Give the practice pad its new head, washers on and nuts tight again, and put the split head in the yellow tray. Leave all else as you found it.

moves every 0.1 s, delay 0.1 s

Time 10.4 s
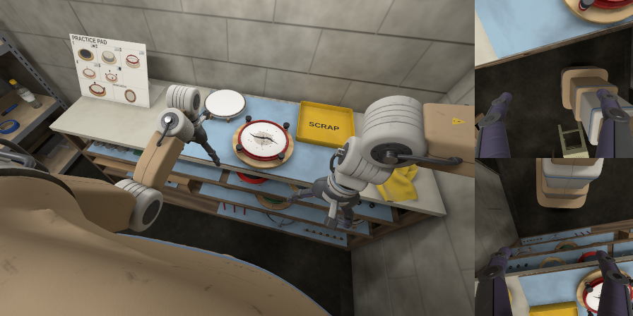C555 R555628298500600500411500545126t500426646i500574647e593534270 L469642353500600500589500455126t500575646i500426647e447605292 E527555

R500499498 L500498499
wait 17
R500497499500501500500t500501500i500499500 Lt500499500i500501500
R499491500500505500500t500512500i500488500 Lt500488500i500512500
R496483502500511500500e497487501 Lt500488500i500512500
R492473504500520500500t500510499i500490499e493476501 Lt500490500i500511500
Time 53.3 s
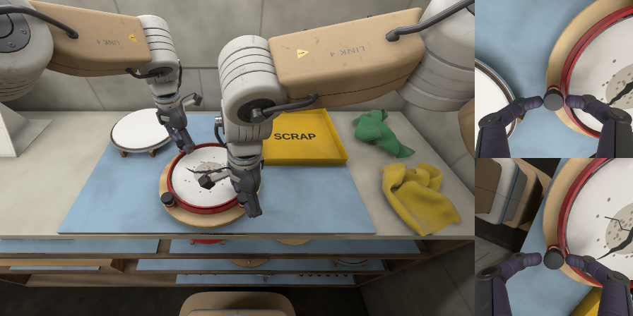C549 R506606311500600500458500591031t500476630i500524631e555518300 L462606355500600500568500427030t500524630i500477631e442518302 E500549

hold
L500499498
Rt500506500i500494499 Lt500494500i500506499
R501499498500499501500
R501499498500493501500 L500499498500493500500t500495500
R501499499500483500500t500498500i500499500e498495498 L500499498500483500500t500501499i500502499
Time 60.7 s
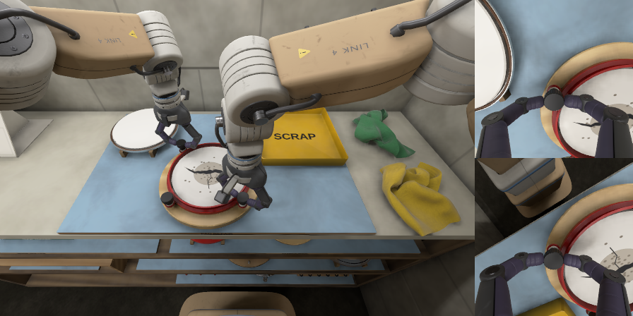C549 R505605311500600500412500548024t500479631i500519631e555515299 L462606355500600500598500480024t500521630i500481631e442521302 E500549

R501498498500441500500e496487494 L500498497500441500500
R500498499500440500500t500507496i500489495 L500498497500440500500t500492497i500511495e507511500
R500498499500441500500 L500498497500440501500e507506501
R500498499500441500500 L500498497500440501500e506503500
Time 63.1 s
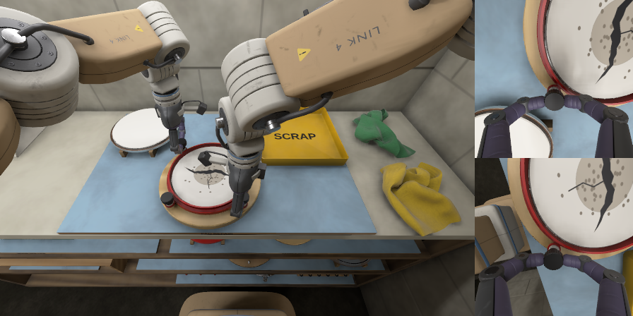C549 R506604310500600500526500597022t500480629i500518630e550503292 L462604355500600500504500400021t500520630i500482631e446526303 E500549

Rt500502499i500496499 Lt500497498i500505497
hold
hold
Lt500497499
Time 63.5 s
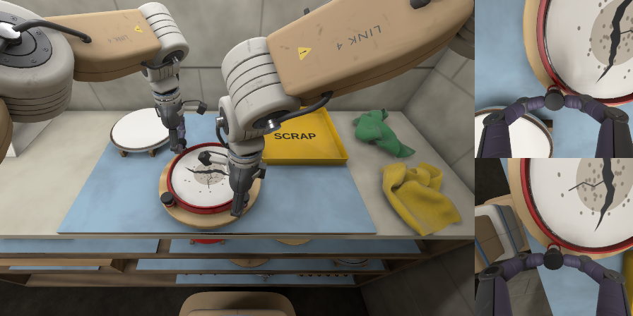C549 R506604311500600500526500597022t500480630i500519630e551503292 L462604355500600500504500400022t500520630i500482631e445524303 E500549

hold
L500499496
hold
hold
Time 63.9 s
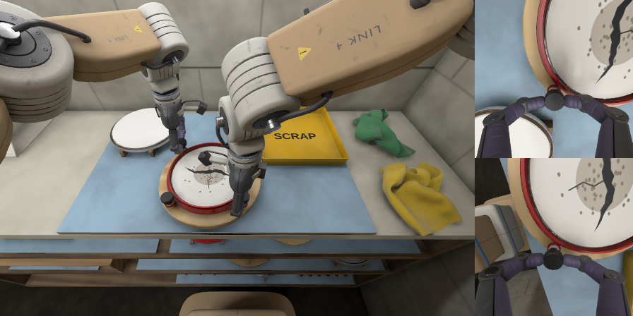C549 R506604311500600500526500597022t500480630i500519630e550503292 L462604355500600500504500400022t500521630i500482630e445524303 E500549

hold
R500497499500501500500 L500492496500510500500
R501494499500502500500 L499487496500522500500
R501491498500504500500t500504499i500494498 L495487494500535500500t500496498i500506498
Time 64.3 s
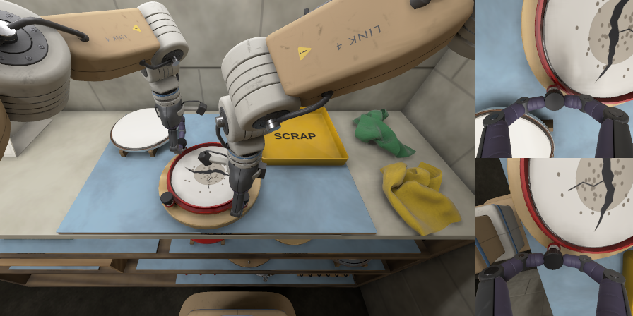C549 R506604310500600500527500596022t500480630i500519630e550503292 L462603355500600500498500400022t500521630i500482630e444523303 E500549

R502490498500505501500 L491491491500546500500t500495497i500507497
R506491497500509500500 L489495489500551499500t500494497i500508497
R511493494500513500500 L487498488500553499500t500493497i500510496e480490499
R515496492500516500500 L487499488500553500500i500511495e481494499
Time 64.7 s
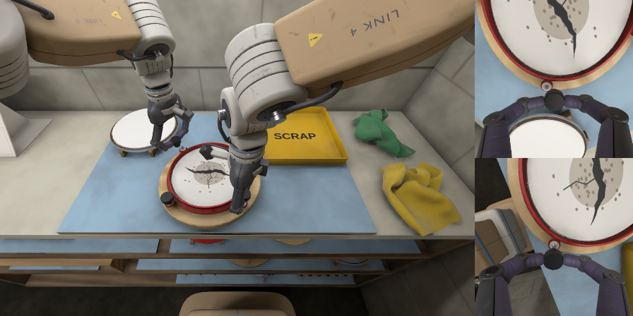C549 R507600310500600500535500594022t500480630i500519631e553501291 L459600352500600500439500421022t500520630i500482630e437516301 E500549

R518498491500517500500 L488498488500553500500t500492496i500512494e482497499
R517500492500518500500 L488498488500554500500e483497498
R515502492500517500500 L487498488500554500500e486496498
R512506493500513500500 L487499488500555501500e485497497
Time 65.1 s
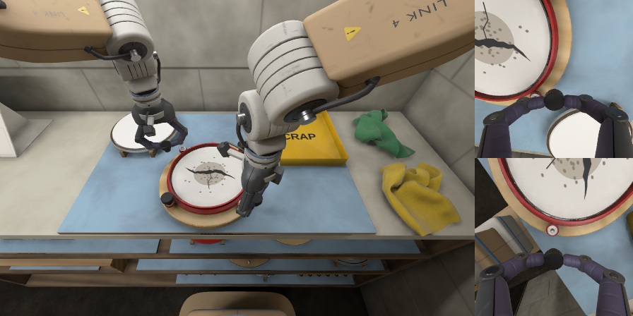C549 R513600307500600500554500584022t500480630i500519631e560501293 L454600348500600500402500478021t500520630i500482630e428513301 E500549

R509509495499509500500 L487499488500554500500e485499498
R507513497499506499500 L487499488499555500500e486498497
R504516498500504499500 L488498488499555500500e487498497
R502516498 L489500489500554501500e488499497
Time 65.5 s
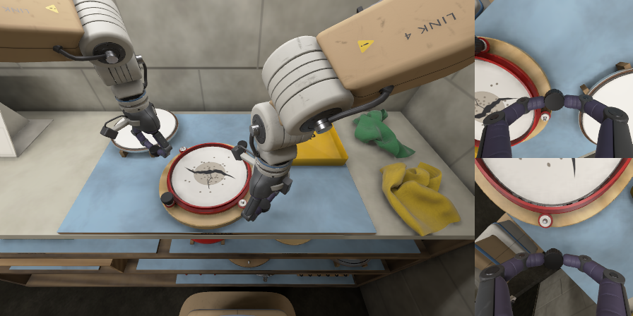C549 R517605305500600500569500572022t500480630i500519631e563503295 L448600343500600500422500563021t500520630i500482630e420511299 E500549

R501514498501502500500 L489502490500553500500e488501497
R501512498 L491506491500547500500e490504499
R500511499500501501500 L493511492500540500500e491509501
R500510499500501501500 L495519494500529500500
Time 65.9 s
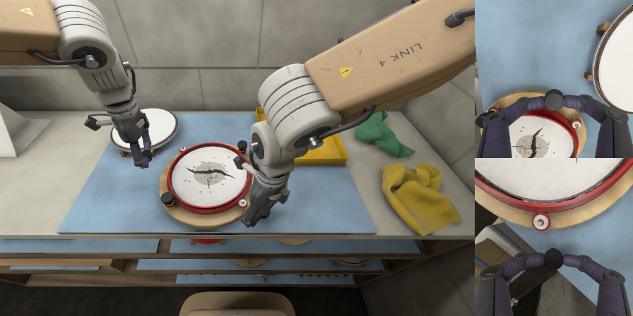C549 R518611305501600500571499570022t500480630i500519631e561508297 L443602340500600500488500599021t500520630i500482630e414511297 E500549

R501508500 L498525497500519501500e498519506
R501506499500501500500 L500524498500512501500e499521507
R501505499 L501519498500509500500t500494497i500510495
R501504499 L500514498500506500500t500496499i500507498
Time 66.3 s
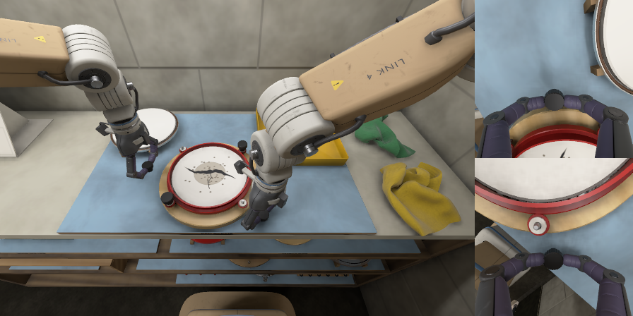C549 R518615305500600500572500569022t500480630i500519631e561511298 L442612338500600499521501598021t500520630i500482630e412518299 E500549

R501503499 L501509498501504500500t500497499i500505498
L501504499
L501500499501501500500
hold
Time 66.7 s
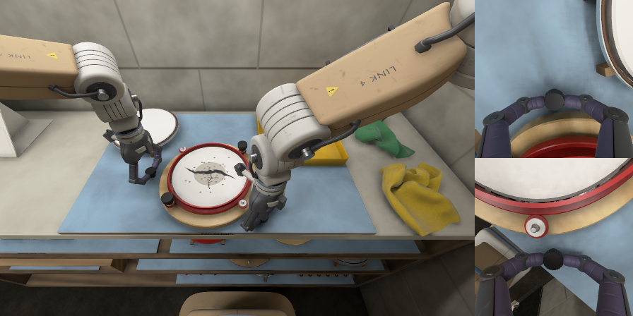C549 R518617305500600500572500569022t500480630i500518630e560512299 L442617338500600500528500596022t500520630i500482631e411521300 E500549

R501499498500501500500
hold
hold
hold
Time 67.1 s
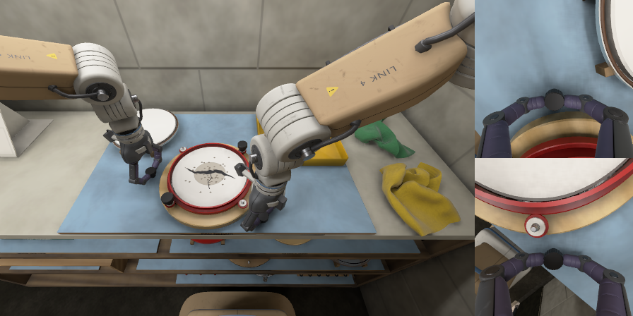C549 R518617305500600500573500569022t500480630i500518630e560512299 L442617338500600500529500596022t500520630i500482631e411521300 E500549

hold
L501498500
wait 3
R501499499500501500500t500502499i500497499 L501498499500501500500t500498499i500503499
R501499499500502500500t500499500i500499500 L501498499500503500500t500501500i500501500
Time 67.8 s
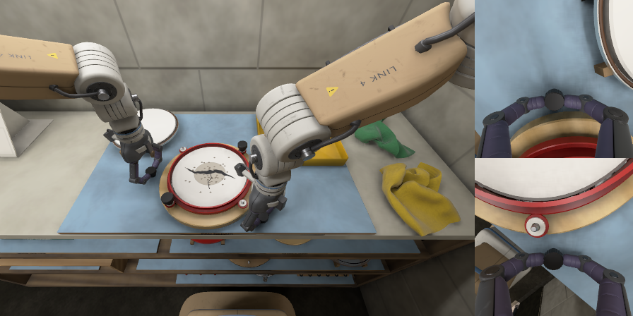C549 R518617305500600500573500569022t500480630i500518630e560512299 L442617338500600500528500596022t500520630i500482631e412521300 E500549

R501499499500504500500t500498500i500502500 L501498499500504500500t500502500i500498500
R501498499501504500500t500496500i500504500 L500498499500504500500t500504500i500496500
R501493499501503500500t500495500i500507500 L500495499500500500500t500505500i500493500
R501485499500502500500 L501492499500496500500
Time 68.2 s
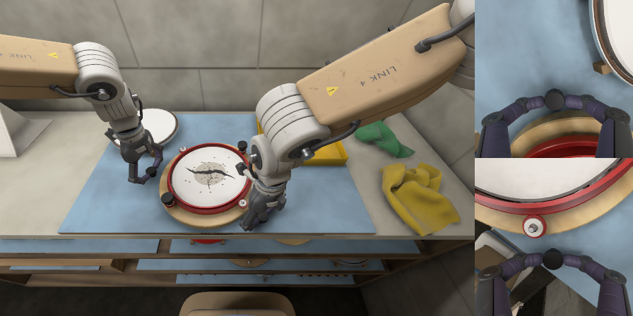C549 R518617305500600500576500565026t500477630i500520631e560512299 L442617339500600500533500594026t500523630i500480631e412521300 E500549

R501475499500507500500t500499500i500503500 L501487498t500501500i500497500
R500468500500515501500 L501483498500500500500
R498471500500527500500 L501479499500502500500
R496478501500539500500 L502476500500503500500
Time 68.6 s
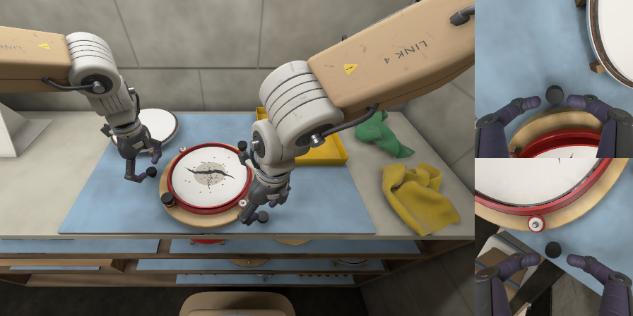C549 R518610305500600501581500559035t500474630i500525631e563507297 L442613338500600500530500595035t500526630i500475631e411518299 E500549

R494488502500548500500 L508477504500507500500
R493495502499553500500 L515480509500511501500
R493499502499555500500 L519488514500513501500
R493499502500558500500e494509503 L523494516500514500500
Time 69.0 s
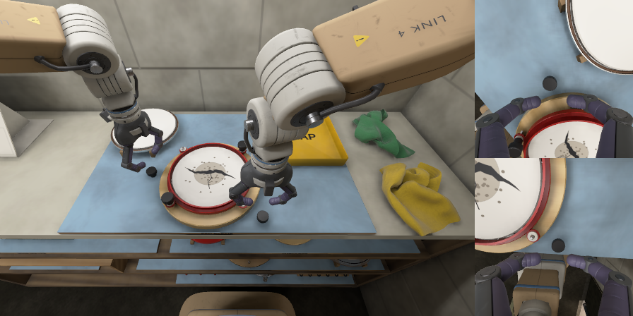C549 R516602306500600500600500502034t500474630i500525631e564507297 L444604340500600500538500593034t500526630i500475631e415513299 E500549

R493499502501557500500 L522498515500513500500
R492499502500557500500 L520498514500512500500
R492499502500557500500 L518499513501511500500
R492499503500557500500e491504500 L517499511501510500500
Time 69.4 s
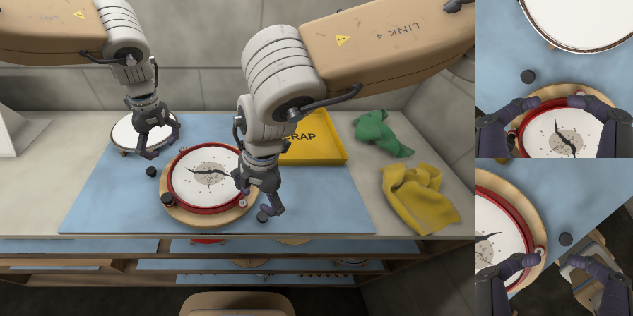C549 R512602308500600500560500420034t500474630i500525631e561511298 L453602348500600499557501582034t500526630i500475631e428514301 E500549

R493499503500557500500e491502499 L514499509501508500500
R493499502500557500500e492502499 L513498508501507500500
R493499501500554500500e492505500 L511499507500506500500
R494498502500548500500e492502499 L508499505500505500500
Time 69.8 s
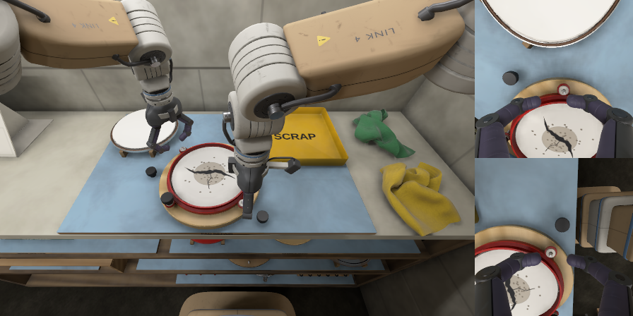C549 R508602309500600500481500402034t500474630i500525631e558513298 L460602353500600500567500574034t500526630i500475631e438516302 E500549

R495499501500536500500e493499498 L506499503501504500500
R496499500500526500500e495501499 L504498501501503500500
R499499500500514500500e498502500
L501499499
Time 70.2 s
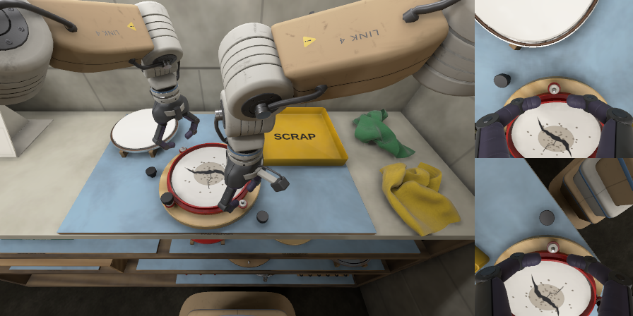C549 R506602310500600499431500427034t500474630i500525631e555513298 L463602355500600500572500570034t500526630i500475631e443518302 E500549

hold
hold
hold
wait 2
L499499497
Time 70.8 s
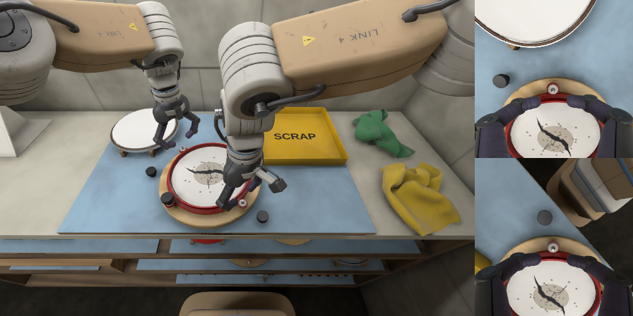C549 R506602310500600499428500430034t500474630i500525631e555513298 L463602355500600500572500570034t500526630i500475631e443518302 E500549

hold
hold
hold
R500504499t500506500i500495500 L500504498t500494500i500506500e504510502
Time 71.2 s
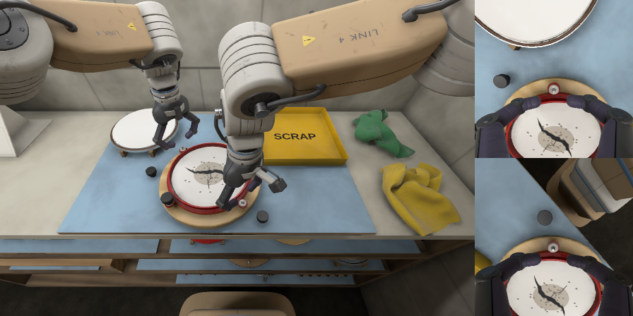C549 R506602310500600499428500430034t500474630i500525631e555513298 L462602355500600500572500570034t500526630i500475631e443518302 E500549

R500510499 L500510497e503517504
R500514499t500505500i500495500 L499514497t500495500i500506500
R500513499t500499499i500498499 L499514498t500500499i500502498
R501511499t500501499i500495498 L500511498t500498498i500506497
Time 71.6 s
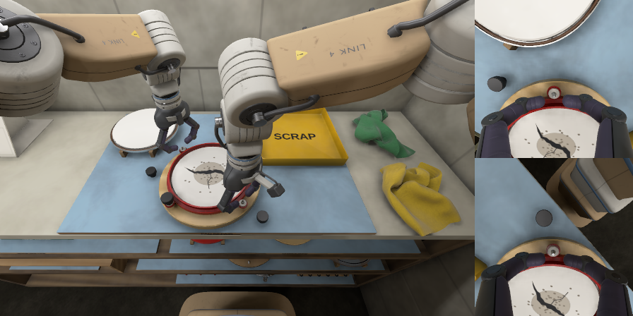C549 R506606310500600499428500430024t500480630i500521631e554515299 L462606355500600500572500570023t500520630i500480631e443522303 E500549

R501507499t500498500i500498500 L500507497t500502499i500502499
Rt500502499i500494498 Lt500499499i500506498
Rt500501500i500499500 Lt500499501i500501501
Rt500504499i500495498 Lt500499501i500497501
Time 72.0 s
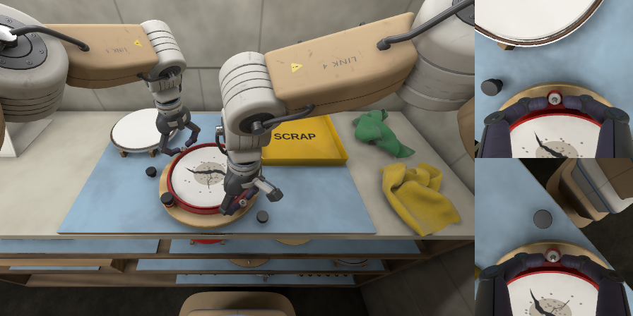C549 R506610310500600499428500430019t500480629i500516629e554518299 L462610355500600500572500570018t500520629i500485629e442525303 E500549

Rt500500501i500503502 Li500496502
R501499499t500504501i500497502 Lt500495500i500504501
Rt500504501i500497502 Li500504501
Rt500505500i500495500 Lt500495500i500505500
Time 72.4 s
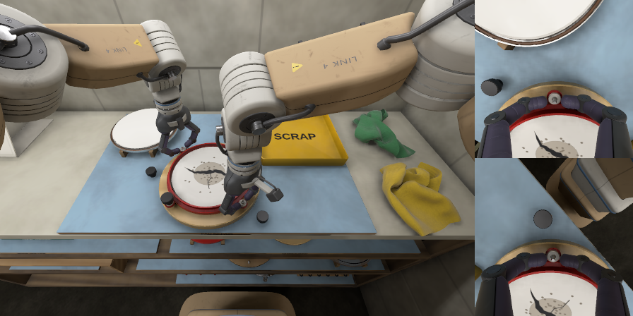C549 R506610310500600499428500430015t500483630i500515631e554518299 L462610355500600500572500570015t500516630i500485631e442525303 E500549

Rt500504500i500495500 Lt500497501i500505500
Rt500500499i500497498 Lt500500499i500503498
Rt500502498i500494497 Lt500498497i500506496
Rt500504496i500491494 Lt500496496i500508495
